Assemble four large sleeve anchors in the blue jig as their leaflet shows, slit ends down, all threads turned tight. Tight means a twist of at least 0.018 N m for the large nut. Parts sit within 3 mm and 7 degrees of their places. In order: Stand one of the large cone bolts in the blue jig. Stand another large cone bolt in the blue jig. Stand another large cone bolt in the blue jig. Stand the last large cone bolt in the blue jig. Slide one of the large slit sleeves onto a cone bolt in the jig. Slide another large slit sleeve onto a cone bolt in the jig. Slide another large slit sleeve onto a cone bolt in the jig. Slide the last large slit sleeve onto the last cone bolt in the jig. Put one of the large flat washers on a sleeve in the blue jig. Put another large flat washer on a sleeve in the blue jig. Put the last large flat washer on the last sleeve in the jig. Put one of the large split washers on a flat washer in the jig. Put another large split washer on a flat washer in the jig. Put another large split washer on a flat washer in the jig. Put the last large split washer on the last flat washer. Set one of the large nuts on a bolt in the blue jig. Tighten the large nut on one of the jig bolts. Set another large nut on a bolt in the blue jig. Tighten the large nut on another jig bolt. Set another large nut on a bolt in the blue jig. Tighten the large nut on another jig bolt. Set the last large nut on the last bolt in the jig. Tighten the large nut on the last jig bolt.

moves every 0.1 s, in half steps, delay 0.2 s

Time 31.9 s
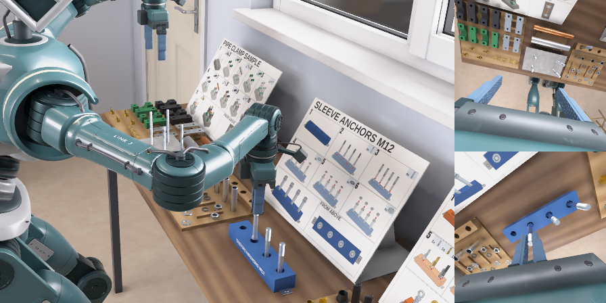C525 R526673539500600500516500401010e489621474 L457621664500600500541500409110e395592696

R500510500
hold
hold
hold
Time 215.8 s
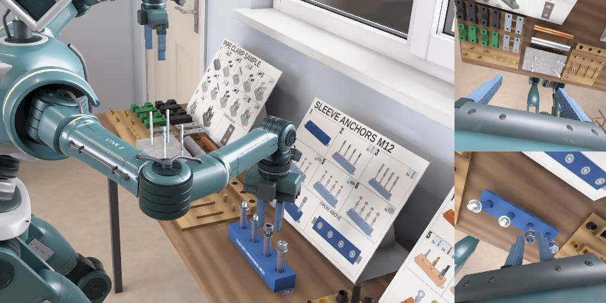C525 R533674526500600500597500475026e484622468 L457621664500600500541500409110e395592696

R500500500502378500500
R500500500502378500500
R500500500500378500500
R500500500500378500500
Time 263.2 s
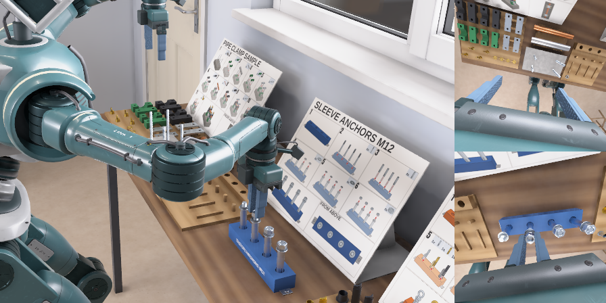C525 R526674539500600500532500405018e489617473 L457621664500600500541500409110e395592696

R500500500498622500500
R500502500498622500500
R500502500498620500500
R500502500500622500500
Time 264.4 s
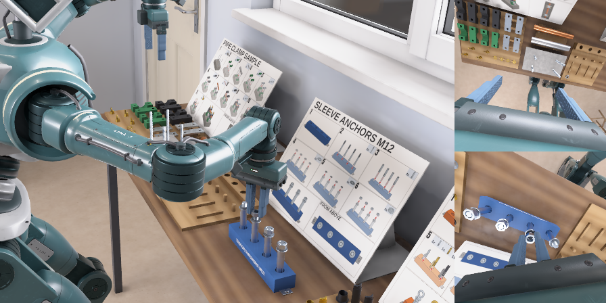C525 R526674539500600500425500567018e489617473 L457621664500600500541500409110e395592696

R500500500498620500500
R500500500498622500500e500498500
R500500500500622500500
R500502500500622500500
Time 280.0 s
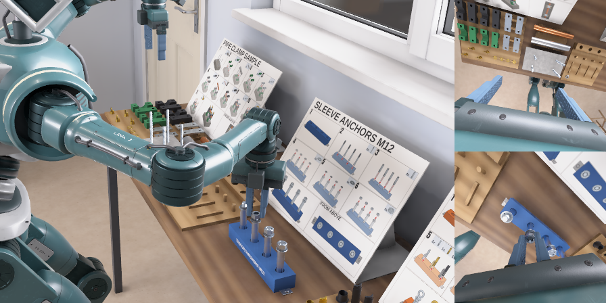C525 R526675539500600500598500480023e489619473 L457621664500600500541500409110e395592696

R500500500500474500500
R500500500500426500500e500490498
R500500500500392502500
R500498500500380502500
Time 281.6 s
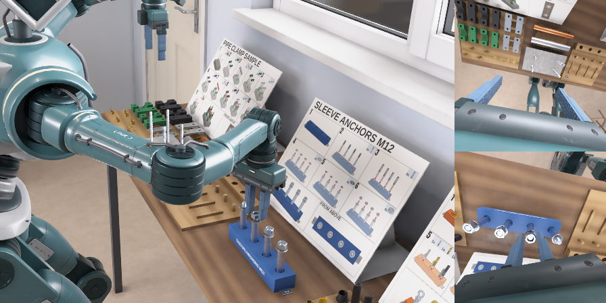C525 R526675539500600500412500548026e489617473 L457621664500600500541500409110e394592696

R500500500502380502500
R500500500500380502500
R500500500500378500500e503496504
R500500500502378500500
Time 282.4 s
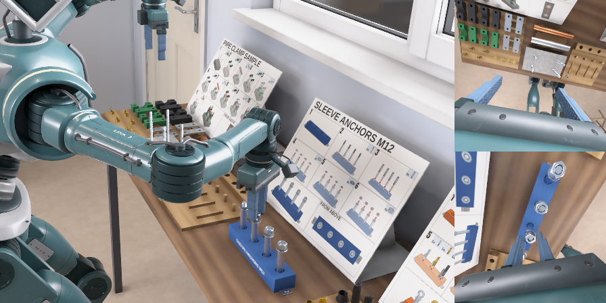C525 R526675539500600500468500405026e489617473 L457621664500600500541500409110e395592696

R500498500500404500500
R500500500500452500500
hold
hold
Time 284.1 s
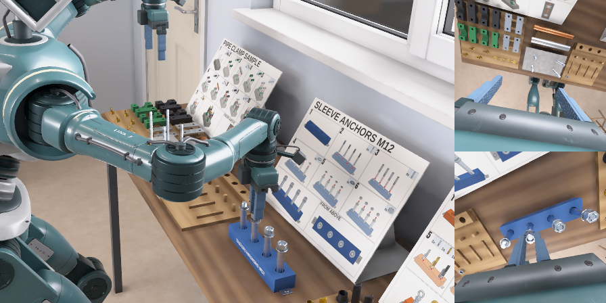C525 R526675539500600500520500402018e489617473 L457621664500600500541500409110e395592696

R500500500498620500500
R500500500498620500500
R500500500500620498500
R500500500500622498500e500500500
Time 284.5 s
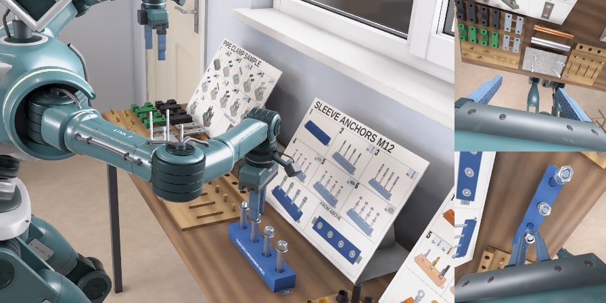C525 R526675539500600500439500421018e489617473 L457621664500600500541500409110e395592696

R500500500500622498500
R500502500498622500500
R500502500498622500500
R500502500500622500500e500498500
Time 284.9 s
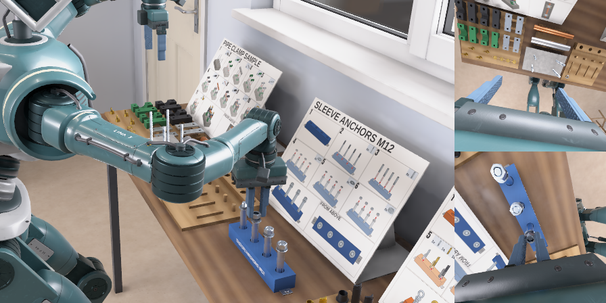C525 R526675539500600500400500496018e489617473 L457621664500600500541500409110e395592696

R500502500500620500500
R500502500500620500500
R500502500498622500500
R498502500498622500500
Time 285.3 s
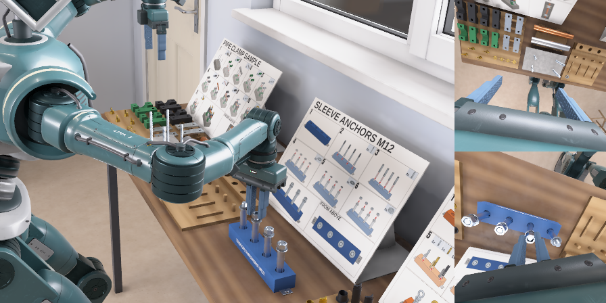C525 R526675539500600500432500574018e489617473 L457621664500600500541500409110e395591696

R498502500498620500500e500496498
R500502498500620500500
R500502498500622500500
R500502500498622500500
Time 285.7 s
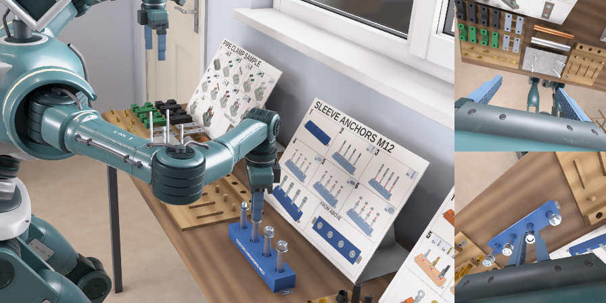C525 R526675539500600500513500599018e489617473 L457621664500600500541500409110e395592696

R500502500498620500500
R500502500498620500500
R500502498500622500500
R500502498500622500500e500498500
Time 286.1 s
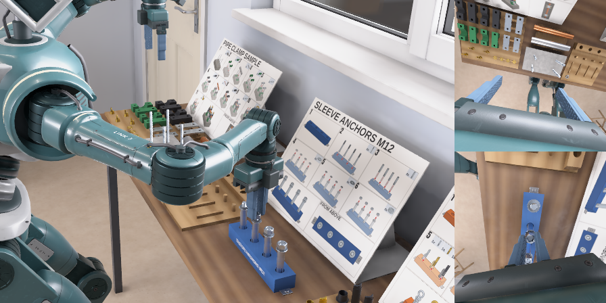C525 R526675539501600500584500554018e489618473 L457621664500600500541500409110e395592696

R500502500500594502500
R500502500498550502500
hold
hold
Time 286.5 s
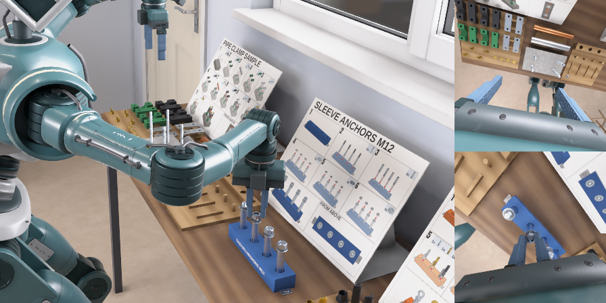C525 R526675539500600501598500482018e489618473 L457621664500600500541500409110e395592696

hold
R498502500500498500510
R498502500500500500508
hold
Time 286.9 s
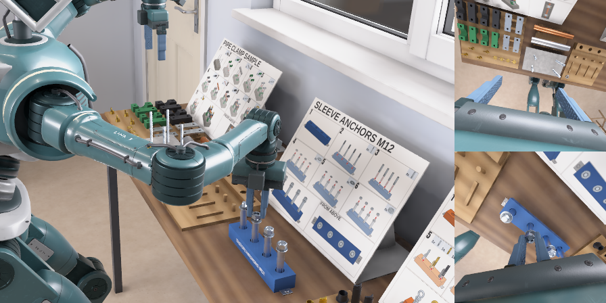C525 R526675539500600500598500480022e489618473 L457621664500600500541500409110e395592696

hold
R502500500500472500500
R502500500500426500500
R500500500500392502500
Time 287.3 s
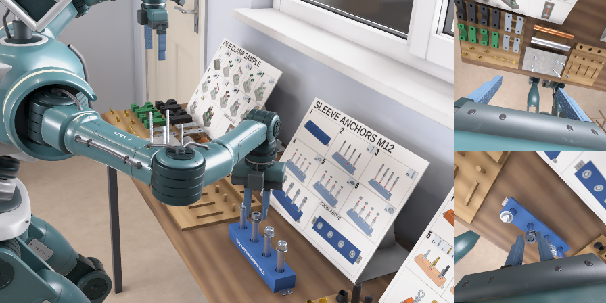C525 R526676539500600500599500487026e489618473 L457621664500600500541500409110e395592696

R500498500500380502500
R500498500502380500500e500494500
R500500500502378500500
R500500500502378500500
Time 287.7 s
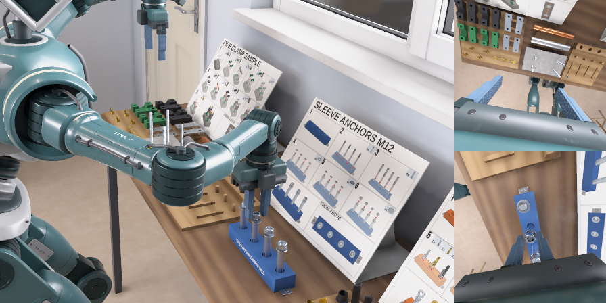C525 R526675539500600500578500563026e489618473 L457621664500600500541500409110e395592696

R500502500500380500500
R500500500500380500500
R500500500500378500500e500494498
R500498500502378500500
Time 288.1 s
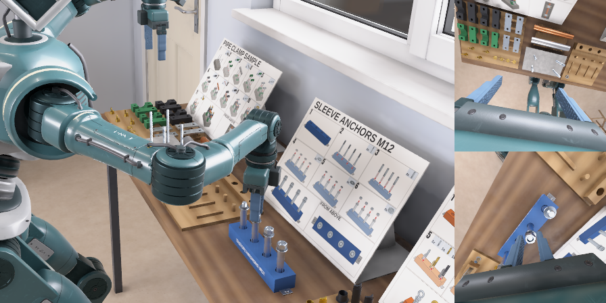C525 R526676539500600500502500600026e489618473 L457621664500600500541500409110e394591696

R500498500502380500500
R500500500500380502500
R500500500500378502500
R500500500500378500500
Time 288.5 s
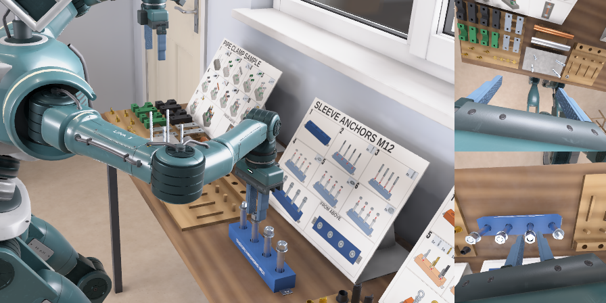C525 R526675539500600500425500566026e489618473 L457621664500600500541500409110e395592696

R500500500502380500500e500490498
R500500500502380500500
R500498500500380500500
R500500500500378500500
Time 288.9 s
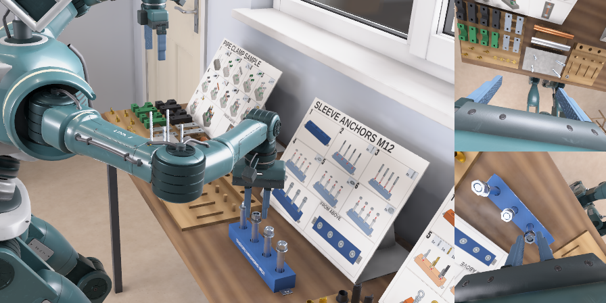C525 R526675539500600500401500485026e489617473 L457621664500600500541500409110e395592696

R500500500500378502500
R500500500500378502500
R500500500500378500500
R500500500502378500500
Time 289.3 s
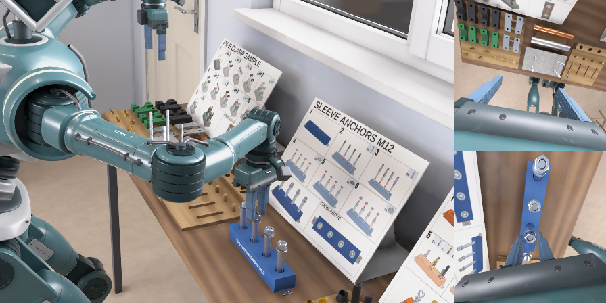C525 R526675539500600500448500414026e489617473 L457621664500600500541500409110e395592696

R500500500502380502500e500490498
R500500500500404502500
R502500500500450500500
R500500500
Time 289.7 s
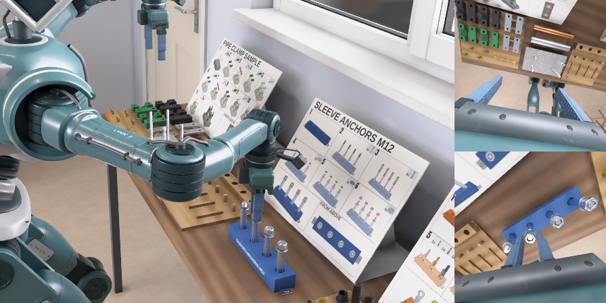C525 R526675539500600500527500404026e489616473 L457621664500600500541500409110e395592696

hold
hold
R500500500500502500474
hold
hold
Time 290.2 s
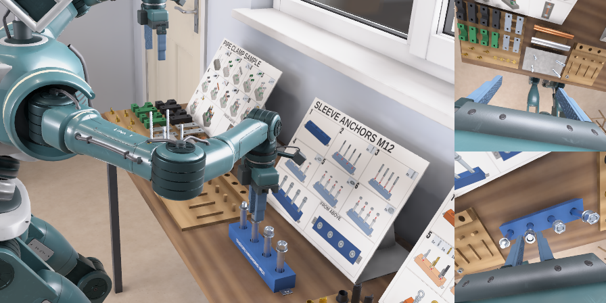C525 R526675539500600500532500405026e489616473 L457621664500600500541500409110e395592696

hold
hold
hold
R500500500500526500500
R500500500498572498500
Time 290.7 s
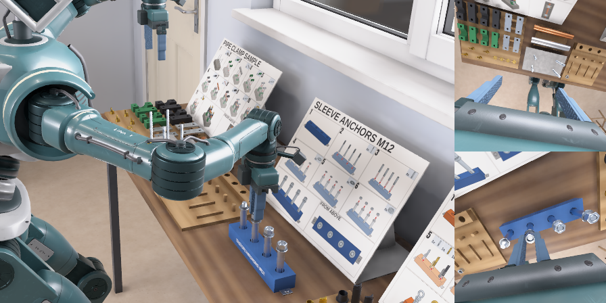C525 R526675539500600500532500405018e489616473 L457621664500600500541500409110e395592696

R500500500498606498500
R500500500500618500500
R500500500500620500500
R500500500500622500500
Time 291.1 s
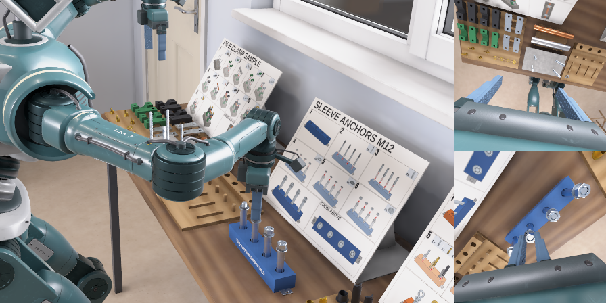C525 R526675539500600500469500405018e489617473 L457621664500600500541500409110e395592696

R500500500498622500500
R500502500498622500500e500498500
R500502500498622500500
R498502500498622500500
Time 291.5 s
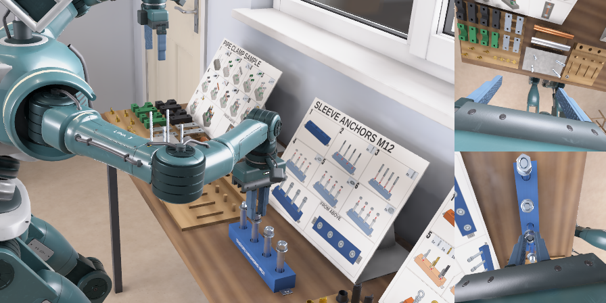C525 R526675539500600500407500463018e489617473 L457621664500600500541500409110e395592696

R498502498498622500500
R498502498498620500500
R500502498500620500500e500500500
R500502500500622500500
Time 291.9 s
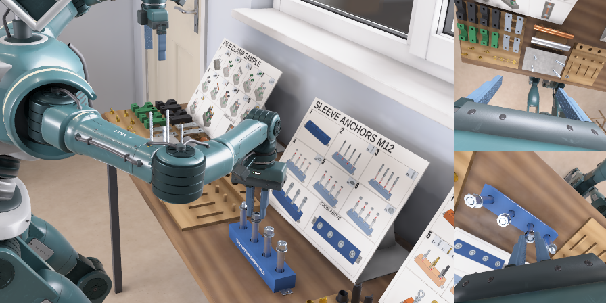C525 R526675539500600500412500548018e489618473 L457621664500600500541500409110e394592696

R500502500498622500500
R500502500498622500500
R500502500498620500500e503498504
R500502500498620500500
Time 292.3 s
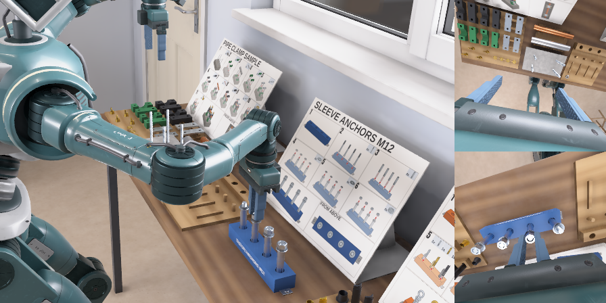C525 R526675539500600500480500598018e489618473 L457621664500600500541500409110e395592696

R500502500498622500500
R500502500500622500500
R500502500500622500500
R500502500500620500500
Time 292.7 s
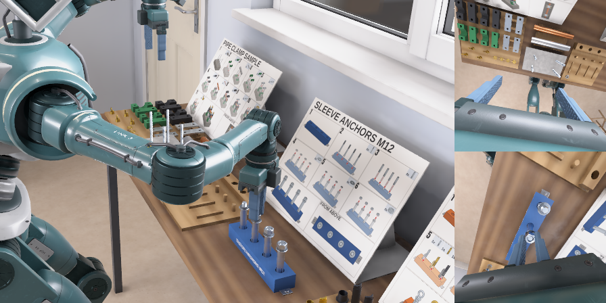C525 R526676539500600500563500578018e489618473 L457621664500600500541500409110e395592696

R500502500498622500500e500494498
R500502500498622500500
R500502500500596500500
R500502500500548500500
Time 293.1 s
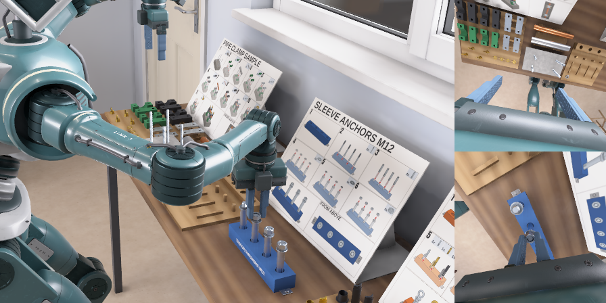C525 R526676539500600500600500502018e489618473 L457621664500600500541500409110e395592696

R500502500500514500500
hold
hold
R500502500500500500510
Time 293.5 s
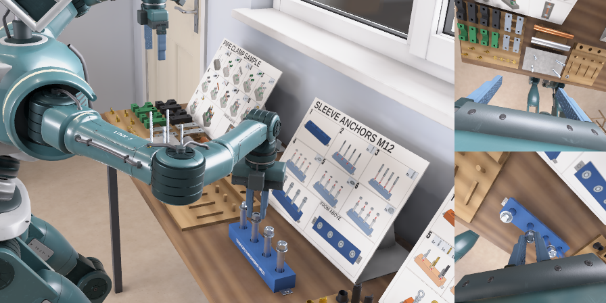C525 R526676539500600500598500481018e489618473 L457621664500600500541500409110e395592696

R500502500500498500508
hold
hold
R500500500500474502500
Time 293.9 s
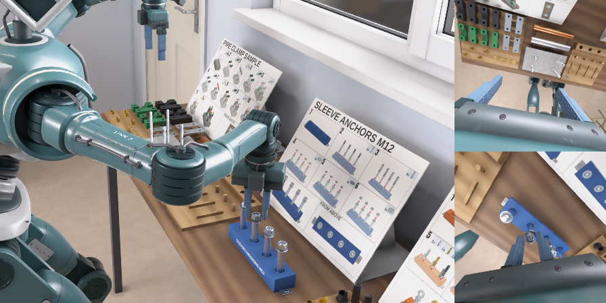C525 R526676539500600500598500481026e489618473 L457621664500600500541500409110e395592696

R500500500500428502500
R500500500502392500500
R500500500502380500500
R500500500500380500500
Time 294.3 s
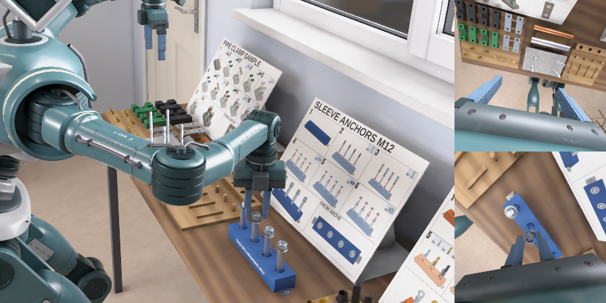C525 R526676539500600500597500525026e489618473 L457621664500600500541500409110e395592696

R500498500500378500500
R500498500500378500500e500490498
R500500500502378500500
R500500500502380500500
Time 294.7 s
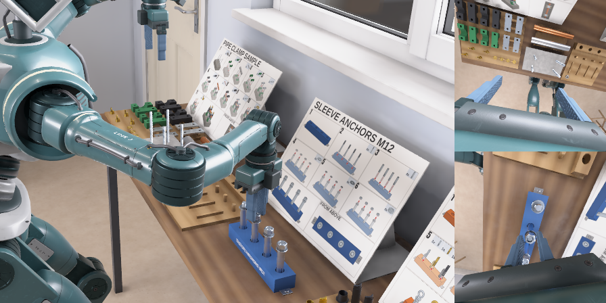C525 R526676539500600500543500590026e489618473 L457621664500600500541500409110e395592696

R500500500500380502500
R500500500500378500500
R500500500500378500500
R500500500500380500500
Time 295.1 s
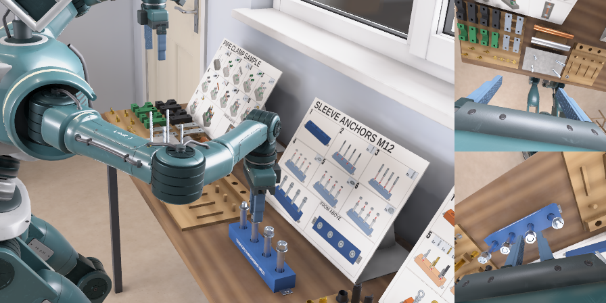C525 R526676539500600500459500591026e489618473 L457621664500600500541500409110e395592696

R500498500500378502500e500492498
R500500500502378502500
R502498500502380500500
R500500500500380500500
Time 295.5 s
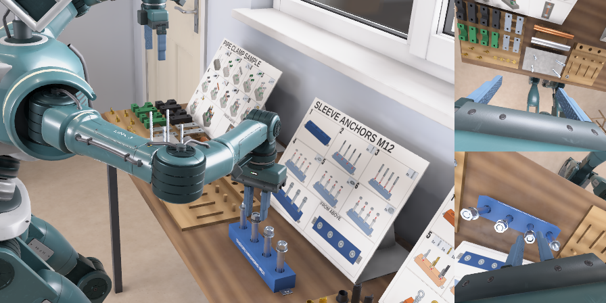C525 R526676539500600500404500526026e489617473 L457621664500600500541500409110e395592696

R500500500500380500500
R500500500500378502500
R500500500500378502500e500492498
R500500500500378502500
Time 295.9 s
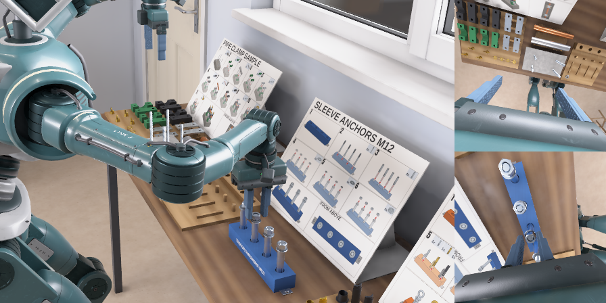C525 R526676539500600500417500444026e489617473 L457621664500600500541500409110e395592696

R500500500502378500500
R500500500502378500500
R500500500500380500500
R500500500500406500500
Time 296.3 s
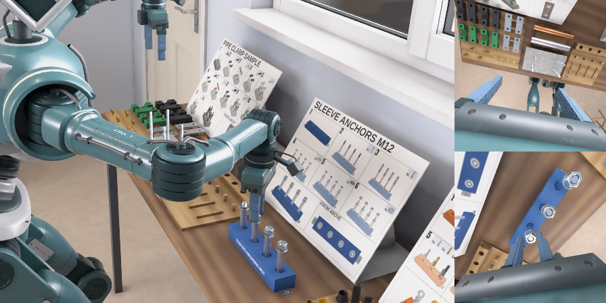C525 R526676539500600500490500400026e489617473 L457621664500600500541500409110e395592696

R500500500500450500500
hold
hold
hold
